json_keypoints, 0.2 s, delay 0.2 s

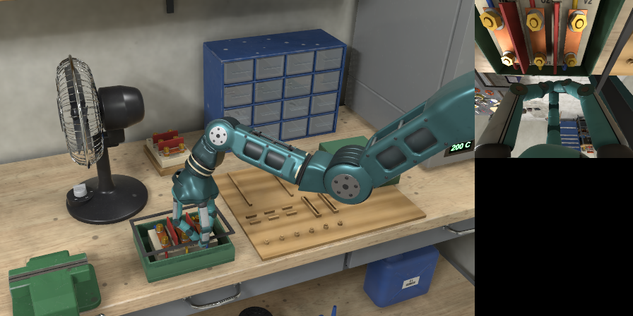R 566 157 85, -22 16 -96, -87 -47 12, 2, tips 0 -7 148, 5 3 149, -13 7 152. Base. Camera 12 836 833, 48 -70 -53, -82 -57 2
{"arm": {"points": [592.1, 138.2, 200.5, 575.7, 162.2, 83.6, 556.8, 152.0, 86.2], "thumb": [0.0, -6.8, 148.4], "index": [5.2, 3.0, 148.9], "middle": [-12.6, 7.3, 151.9]}, "base": [0.0, 0.0, 0.000]}

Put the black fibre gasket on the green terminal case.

{"arm": {"points": [592.0, 136.3, 194.7, 583.3, 164.4, 76.7, 549.1, 146.0, 81.3], "thumb": [0.0, 10.5, 136.6], "index": [-18.7, -10.9, 128.0], "middle": [18.4, -10.7, 127.1]}, "base": [0.1, 0.0, 0.000]}
